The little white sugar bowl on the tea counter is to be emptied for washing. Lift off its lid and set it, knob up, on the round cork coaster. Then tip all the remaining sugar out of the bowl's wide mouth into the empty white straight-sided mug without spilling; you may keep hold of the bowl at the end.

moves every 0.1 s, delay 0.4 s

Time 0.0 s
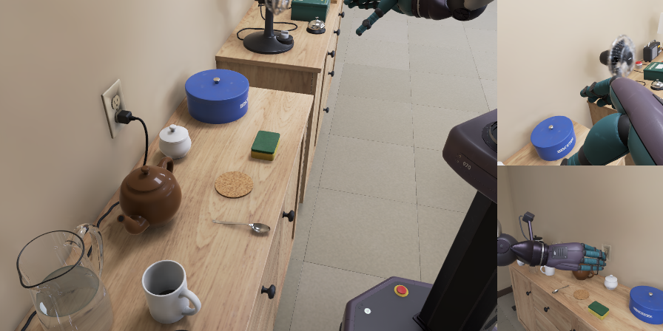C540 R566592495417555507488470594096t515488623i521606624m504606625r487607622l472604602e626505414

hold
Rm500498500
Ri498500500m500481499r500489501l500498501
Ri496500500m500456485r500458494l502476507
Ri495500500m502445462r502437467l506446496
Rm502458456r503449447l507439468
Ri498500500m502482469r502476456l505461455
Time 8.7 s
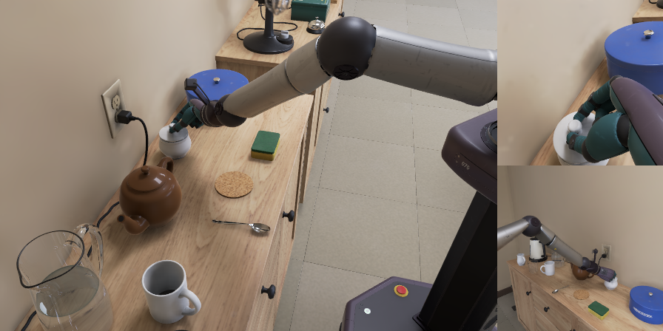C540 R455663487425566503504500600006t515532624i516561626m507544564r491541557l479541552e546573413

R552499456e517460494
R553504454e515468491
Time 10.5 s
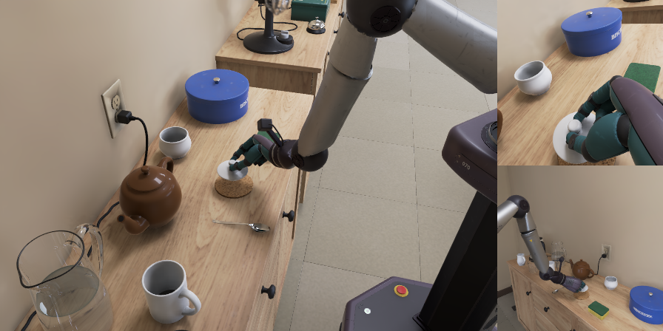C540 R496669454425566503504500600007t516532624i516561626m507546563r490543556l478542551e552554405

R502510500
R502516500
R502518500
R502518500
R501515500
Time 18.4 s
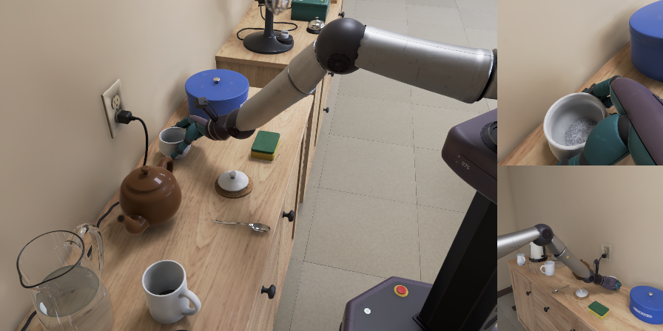C540 R453678487424563486481500598088t515495624i521602625m504594625r488594622l473583611e548583432

Rt500532499m500490500r500499500
hold
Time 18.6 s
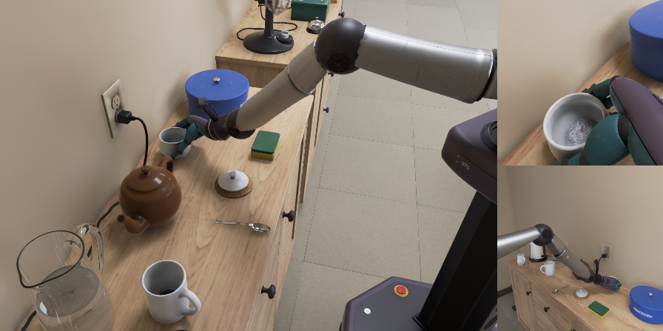C540 R453678486424563486481500598085t516496624i521600626m504594625r488594622l473589609e548583432

hold
R503491500
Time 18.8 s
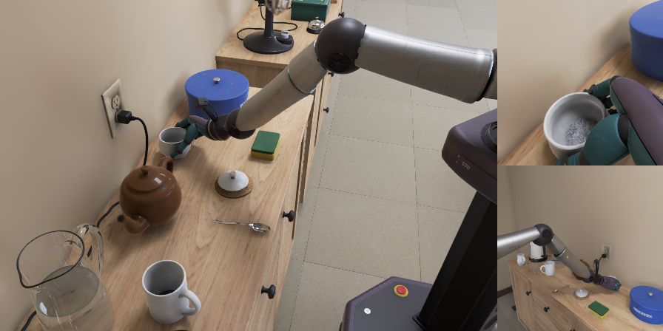C540 R453678486424563485481500598082t516499625i521597627m504594625r488594622l473591608e548583432

R506482499
R510467498500499500500
R514454496500496500500
R520443492500492500500
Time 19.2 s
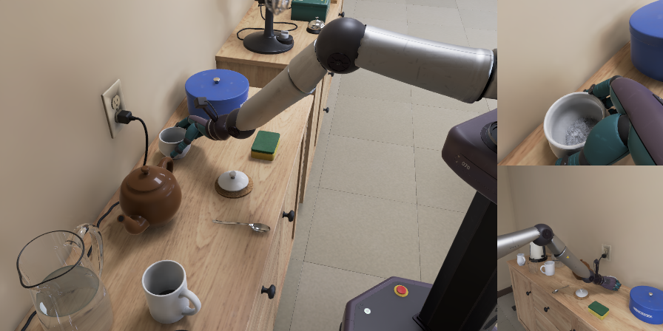C540 R453678486424563485481500598082t516499625i521597627m504594625r488593622l473592608e548583433

R526439486500487500500
R532442475500482500500
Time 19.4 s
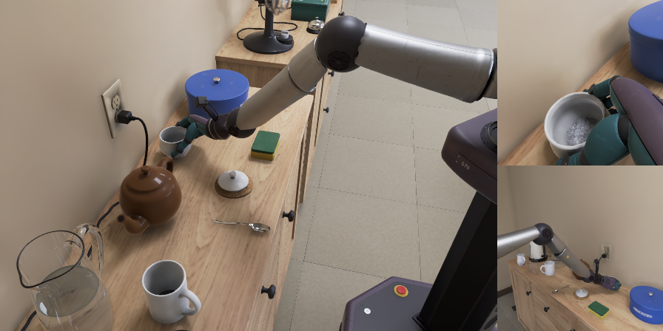C540 R454676487424563486481500598082t514499625i521597627m504595625r488593622l473592608e548579432

R537449463500479500500
R541462452500478500500
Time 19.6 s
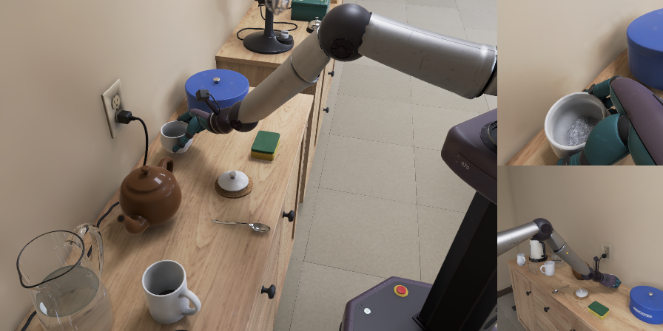C540 R456669486424563484480500598082t514499625i521597627m504595625r488593622l473592608e551570435

R543474445500477500500
R544485440500477500500t503530499m501489500e532469515
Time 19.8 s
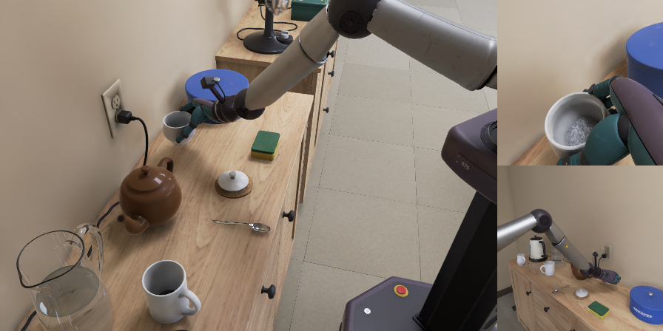C540 R460660484425563480474500596082t514500625i521597627m504595625r488593622l473592608e557559439

R543491438499477501500e526476512
R540495436499477501500
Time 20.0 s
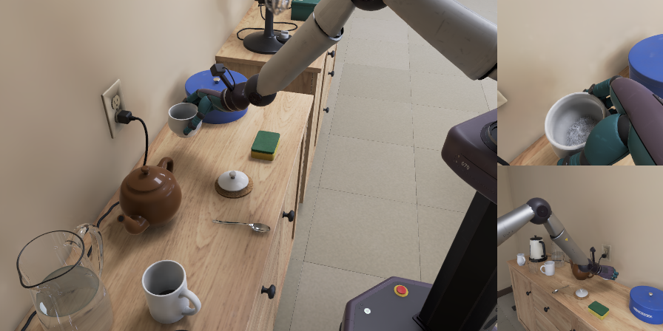C540 R465653478428564472464500593082t514500625i521597627m504595625r488593622l473592608e564550444

R537497434499477500500
R531497432499477500500
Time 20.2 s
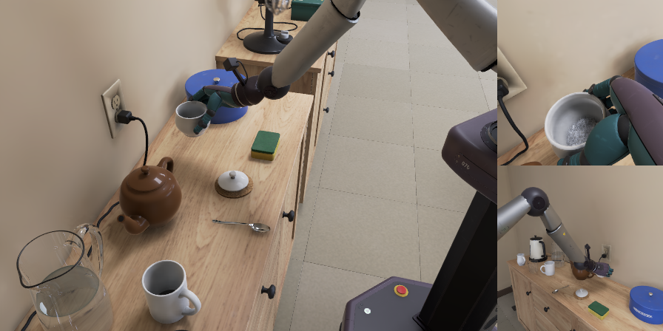C540 R472649470432564464453500588082t514500625i521597627m504595625r488593622l473592608e569545446

R523497429500478500500
R514497427501478499500t504530499
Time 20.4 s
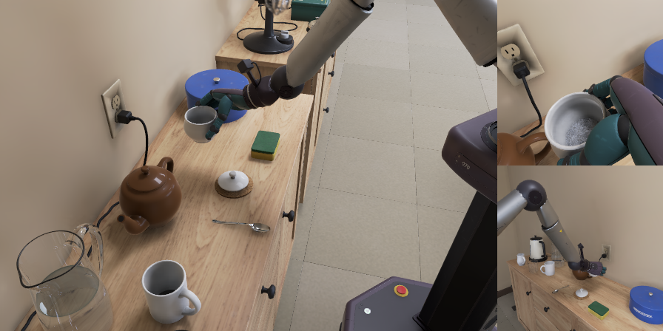C540 R479648460436564456443499582082t514500625i521597627m504595625r488593622l473592608e572541447

R505497426503478497500
R497496431508480495500
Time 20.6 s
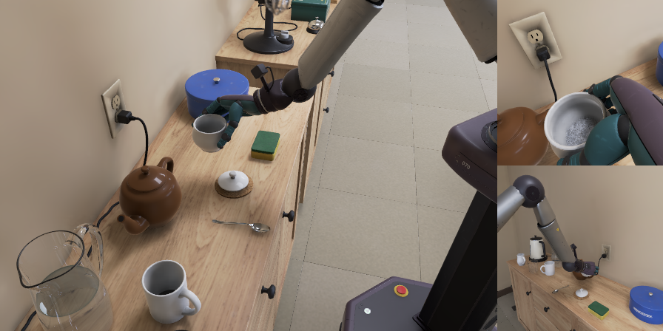C540 R484648450442564449434500575082t514500625i521597627m504595625r488593622l473592608e574539448

R492496438513482492500
R487495443517485491500
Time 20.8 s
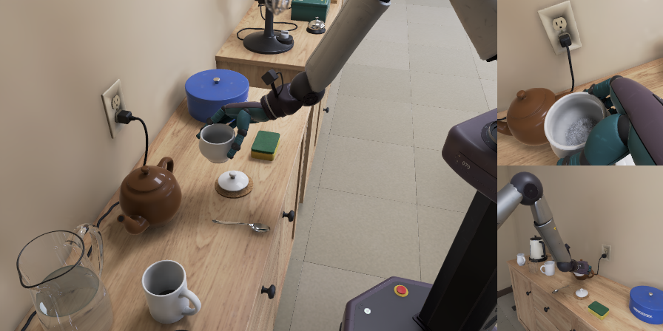C540 R488647439448564443426500567082t514500625i521597627m504595625r488593622l473592608e575538446

R483495445520487491500
R478495445522490491500
